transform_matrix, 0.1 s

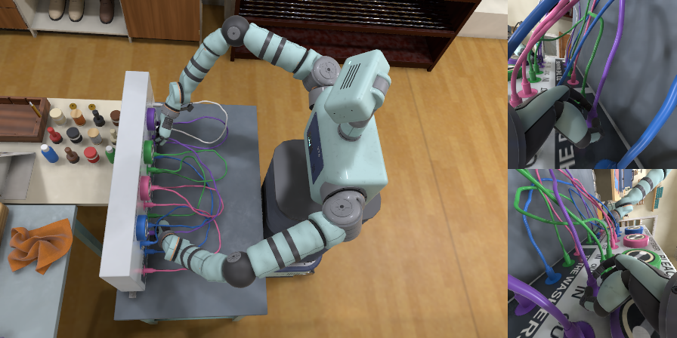R 590 -164 162, 58 0 -82, 0 100 0, 4, tips 15 27 89, 17 50 91, 6 38 53. L 587 158 46, 59 1 -81, -1 100 0, 4, tips 15 -27 90, 15 -49 92, 6 -38 52. Base. Camera 412 526 1382, -13 -42 -90, -99 4 12
right matrix: -0.817 0.003 0.577 0.590 0.002 1.000 -0.002 -0.164 -0.577 -0.001 -0.817 0.162; gripper: 0.004; thumb: 0.015 0.027 0.089; index: 0.017 0.050 0.091; middle: 0.006 0.038 0.053
left matrix: -0.809 -0.007 0.587 0.587 -0.004 1.000 0.006 0.158 -0.587 0.002 -0.809 0.046; gripper: 0.004; thumb: 0.015 -0.027 0.090; index: 0.015 -0.049 0.092; middle: 0.006 -0.038 0.052
base: 0.000 0.000 0.000

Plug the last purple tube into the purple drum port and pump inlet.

right matrix: -0.819 0.003 0.574 0.588 0.002 1.000 -0.002 -0.164 -0.574 0.000 -0.819 0.161; thumb: 0.015 0.026 0.089; index: 0.017 0.051 0.091; middle: 0.006 0.037 0.053
left matrix: -0.821 -0.001 0.570 0.585 -0.001 1.000 0.000 0.159 -0.570 -0.001 -0.821 0.045; gripper: 0.000; thumb: 0.015 -0.027 0.089; index: 0.015 -0.051 0.091; middle: 0.006 -0.036 0.058
